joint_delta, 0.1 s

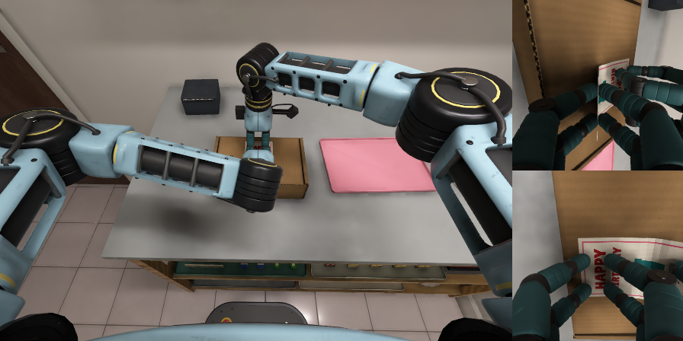R joints 93 6 -101 64 -84 81 58, 538 0 890, 2 0 -100, -100 2 -2, 13, tips 19 -15 131, 19 14 131, -19 14 131, -19 -15 131. L joints 82 20 -99 120 -147 93 102, 458 -1 904, 70 -1 -71, 71 -1 70, 0, tips 19 8 130, 19 -6 130, -19 -6 130, -19 8 131. Torso joints 657. Base. Head 1 55. Camera 125 1 1346, 58 1 -82, 1 -100 0

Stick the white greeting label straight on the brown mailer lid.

R494499498496501497496502t500500500i500501500m500503501r500500500 L501500501499502499498513t500510500i500489500m500488500r500511500 B500500500
